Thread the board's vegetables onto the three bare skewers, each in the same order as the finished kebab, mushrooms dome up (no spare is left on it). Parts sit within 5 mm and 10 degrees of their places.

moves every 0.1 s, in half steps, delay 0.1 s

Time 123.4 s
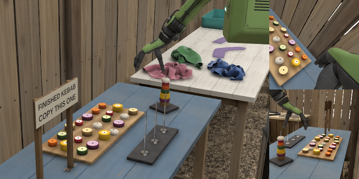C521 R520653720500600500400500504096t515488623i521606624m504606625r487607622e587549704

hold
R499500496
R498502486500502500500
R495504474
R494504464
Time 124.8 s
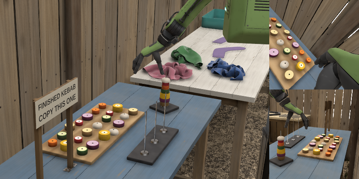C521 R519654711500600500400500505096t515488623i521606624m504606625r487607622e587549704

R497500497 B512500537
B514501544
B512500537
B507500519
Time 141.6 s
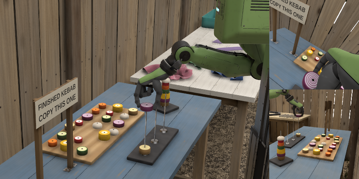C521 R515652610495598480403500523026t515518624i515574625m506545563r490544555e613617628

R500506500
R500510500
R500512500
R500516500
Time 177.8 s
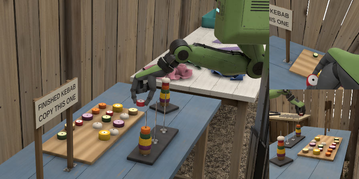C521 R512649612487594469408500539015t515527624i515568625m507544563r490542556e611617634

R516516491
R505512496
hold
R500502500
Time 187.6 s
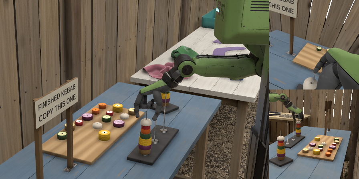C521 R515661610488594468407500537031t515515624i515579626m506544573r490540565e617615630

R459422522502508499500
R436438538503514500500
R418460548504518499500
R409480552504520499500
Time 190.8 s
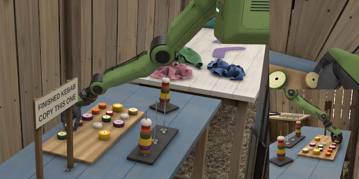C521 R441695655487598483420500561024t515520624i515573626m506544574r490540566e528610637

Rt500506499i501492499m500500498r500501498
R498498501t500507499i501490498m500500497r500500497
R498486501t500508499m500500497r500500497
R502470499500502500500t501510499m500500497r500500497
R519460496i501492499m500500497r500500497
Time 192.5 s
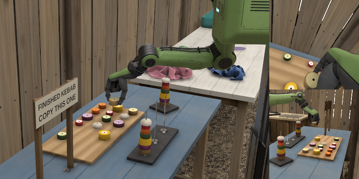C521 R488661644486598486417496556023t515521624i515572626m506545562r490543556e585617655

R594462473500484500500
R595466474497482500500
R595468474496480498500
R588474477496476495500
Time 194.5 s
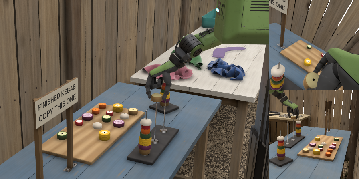C521 R525653635495598480403500524023t515521624i515572626m506545562r490543556e611587679

R500520500500504500500
R500534500497506500500
R500554500492510503500
R501574502486514505500
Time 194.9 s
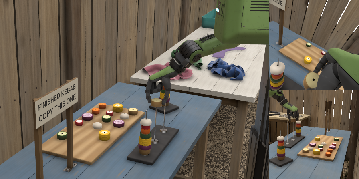C521 R525659635494597479404500528023t515521624i515572626m506545562r490543556e614591674

R502586503482518506500
R502594503485518506500
R501598502492512503500
R500592500498508501500
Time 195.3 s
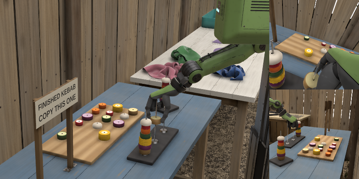C521 R526678635487594469408500539023t515521624i515572626m506545562r490543556e619600661

R497576500
R498554501500504500500t500504499i501495499
R498532501t501500500i500499500
R500514500t500499500i500502500
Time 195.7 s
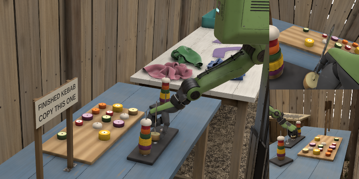C521 R525693635486594469409500542024t515520624i515572626m506545562r490543556e617608650

R500504500t500498500i500503500
Rt500496500i500504500
Rt500495500i500505500m500499503r500499502
Rt500497500m500499507r500499505
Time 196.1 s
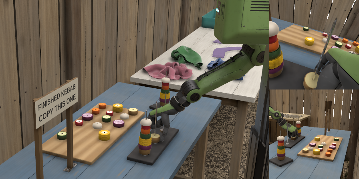C521 R525694635486594469409500542029t515517624i515576626m506545563r490543556e616609649

Ri500502500m500499508r500499506
R500492500t500497500i500503500m500500506r500499506
R500478500m500500505r500499505
R500456500500498500500
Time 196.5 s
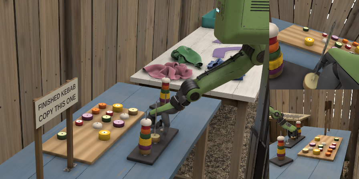C521 R525693635486594469409500542034t515514624i515580626m506544571r490541563e616609649

R500428500500496500500r500499502
R500408500502492499500
R499398498508488497500
R498396497512484496500
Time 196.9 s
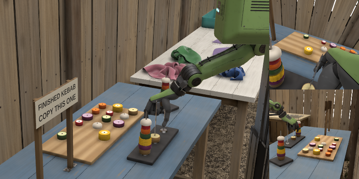C521 R525676635488595470408500538035t515512624i515581626m506544574r490540566e619602658

R496396495518482494500
R491404502516486495500
R476414515509498498500
R455432530504512502500
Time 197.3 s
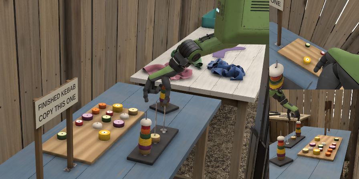C521 R524655635494598479404500528036t515512624i515581626m506544574r490540566e614591674

R436458545500522507500
R431480548502528509500
R438494541503532508500
R445502533504536505500
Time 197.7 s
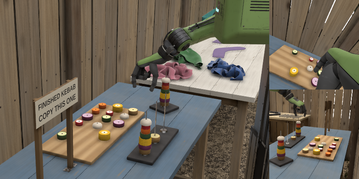C521 R511647645487598482410496544036t515512624i515581626m506544574r490540566e599584687

R443508534504536502500
R435514540504536499500
R424522549502534499500
R416530555500532497500
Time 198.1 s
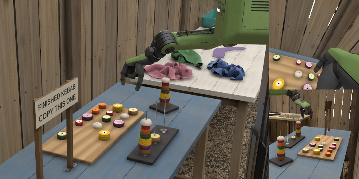C521 R498649653482598489426494567036t515512624i515581626m506544574r490540566e594600676

R417534559500528497500
R418536558499524498500
R421542558497520500500
R424548559497516500500
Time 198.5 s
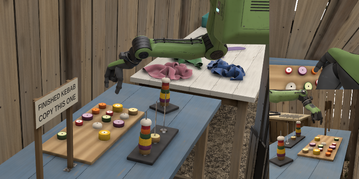C521 R480658665482598491440496580036t515512624i515581626m506544574r490540566e579611666

R426552557499510498500
R427558556497506500500
R433566554497504500500
R446568548497502500500
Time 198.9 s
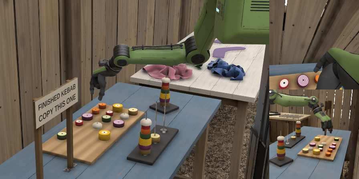C521 R463670676483598490447499585036t515512624i515581626m506544574r490540566e562614659

R460568537498496501500
R476558525500494503500
R492540513501494502500
R502522509
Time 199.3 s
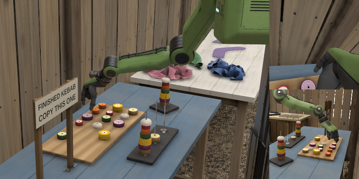C521 R455684682483598488445501583036t515512624i515581626m506544574r490540566e547613654

R504508505
hold
hold
hold
R500514500500496500500
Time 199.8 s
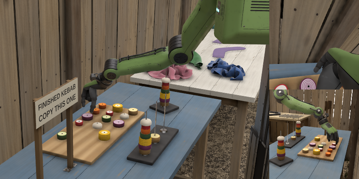C521 R456686682483598488444500583036t515512624i515581626m506544574r490540566e546613653

R500528500500494500500
R500536500500494500500
R498538501500494500500t500504500i500496500
R500530500500494500500t500505500i500495500
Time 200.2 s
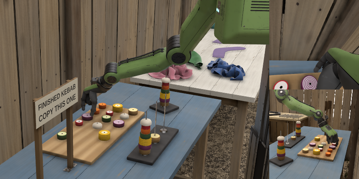C521 R456691682483598488441500581036t515512624i515581626m506544574r490540566e543612651

R500516500t500505500i500495500
Rt500504500i500494500
Rt500504500i500494500
Rt500501500i500498500
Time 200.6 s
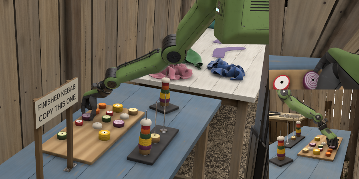C521 R455696682484598487439500579028t515517624i515576626m506544574r490540566e539611650

Rt500505499i501495499m500500499r500500499
R500498500t500509498i501491498m500500497r500500497
R502486499500502500500
R503470498500504500500t501510499i501491499m500500497r500500497
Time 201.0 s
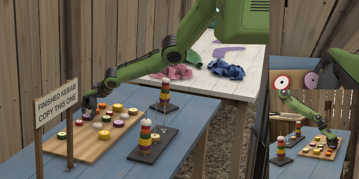C521 R456695682484598487439500579026t515518624i515574625m507544572r490540564e540611650

R519452489500504500500m500500497r500500497
R537442475500504500500t501509499m500500497
R554438462501500502500m500500497r500500497
R566438451501494502500
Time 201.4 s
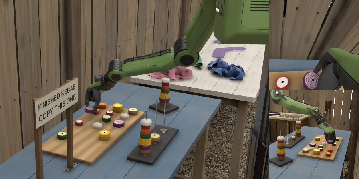C521 R461685679483598488442499581025t515519624i515574626m507544568r490540560e552614654

R574442445503490500500m500500497r500501497
R576446441503488500500
R576448441501484502500i501491498m500500497
R576450441501480502500m500501498r500501499
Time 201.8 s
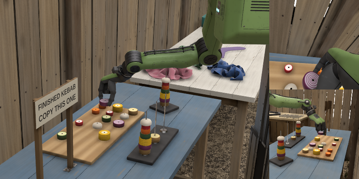C521 R477672668483598489436497577025t515519624i515574626m507544565r490541557e573615661

R579454442501478502500
R580456441501474502500
R580456441501470502500r499501499
R580458441500468500500
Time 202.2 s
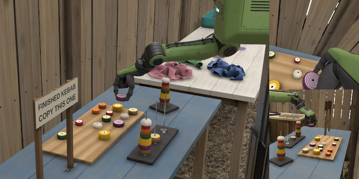C521 R494661656484598488423495564026t515519624i515573625m507545563r490542556e590608668

R579464442498466501500
R576468444497464500500
R578470445496466495500
R580472446495470494500
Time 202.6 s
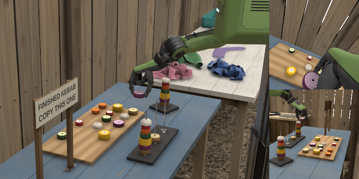C521 R511653644488598484410496543026t515519624i515573625m507545563r489543556e602595677

R567482456495474494500
R549494466498476497500
R530506480499484498500
R516514491
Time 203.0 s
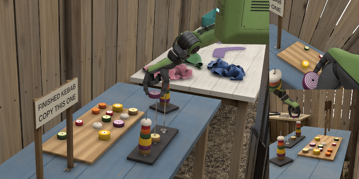C521 R524650635494598480403500525026t515518624i515573625m507545563r489543556e608586682

R508512497
hold
hold
hold
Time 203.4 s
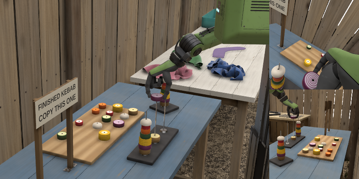C521 R525652634495598480403500524026t515519624i515573625m507545563r489543556e611587680

R500504500
R501508502
R501508502
R500510500500502500500
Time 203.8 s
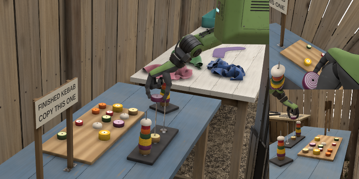C521 R525653635495598480403500524026t515518624i515573625m507545563r489543556e611587679

R500516500
R500522500500504500500
R500536500497506500500
R500554500492510503500
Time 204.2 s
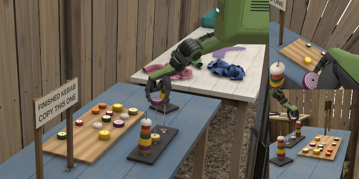C521 R525657635494598479404500527026t515519624i515573625m507545563r489543556e614590675

R501570502486514505500
R502582503480518507500
R502588503485516506500
R500588503494510502500
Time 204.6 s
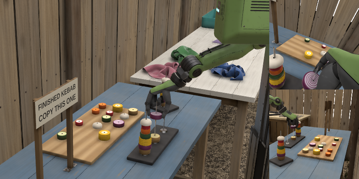C521 R526673635488595470407500537026t515519624i515573625m507545563r489543556e619598664

R500574500498506501500
R499556498500504500500t501507499i500493499
R498536501t500502500i500498500
R498520501500502500500t500499500i500501500
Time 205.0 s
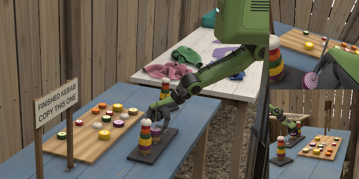C521 R525688635486594469409500541026t516518624i515574625m507545563r489543556e618606653

R500510500t500498500i501502500
R500502500t500497500i500503500
Rt500496500i500504500
Rt500495500i500505500m500499505r500498504
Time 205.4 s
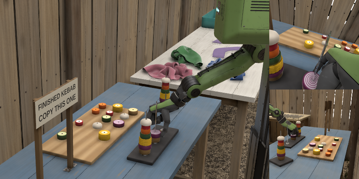C521 R525689635486594469409500542030t515515624i515577625m507545563r489543556e617607651

Rt500497500m500500506r501497506
R500496500m500500506r501498507
R500482500m500500506r500500506
R500462500500498500500m500499505
